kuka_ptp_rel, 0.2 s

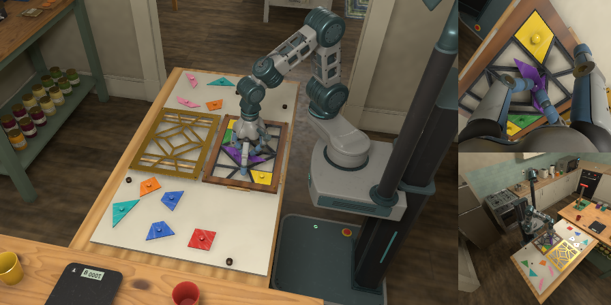R joints 53 -92 6 123 0 51 37, 400 65 928, 0 0 -100, 100 4 0, 12, tips 0 -15 157, 100 0 155, 0 15 157, -101 0 154. Torso joints 574. Base. Camera 242 1056 1894, 16 -70 -70, -98 -22 0

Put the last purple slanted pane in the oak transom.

PTP_REL {A1 5.18, A2 0.02, A3 -4.50, A4 5.45, A5 0.11, A6 -1.28, A7 3.40}
GRIP(0.0)
SET_index({index_x 1.4, index_y 0.0, index_z -0.5})
